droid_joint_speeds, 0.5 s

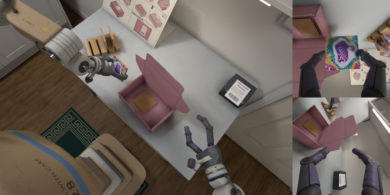R joints 67 65 -96 107 4 14 93, 473 -180 1063, 50 83 -24, 47 -3 88, 59, tips 0 -38 146, 0 38 147. L joints 99 33 -112 117 -61 -36 72, 471 204 991, 58 -7 -81, 12 99 0, 85, tips 0 53 146, 0 -48 147. Torso joints 571. Base. Camera 256 -121 1670, 27 20 -94, 67 -74 4

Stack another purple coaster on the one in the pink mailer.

[0.00, 0.00, 0.00, 0.00, 0.00, 0.00, 0.00, 0.53, 0.000, 0.000, 0.000, 0.000, 0.000, 0.000, -0.14, -0.98, 0.19, -1.06, -0.26, 0.71, 0.06, 0.45, 0.000, 0.000, 0.000, 0.000, 0.000, 0.000, 0.000, 0.000, 0.000, 0.000]
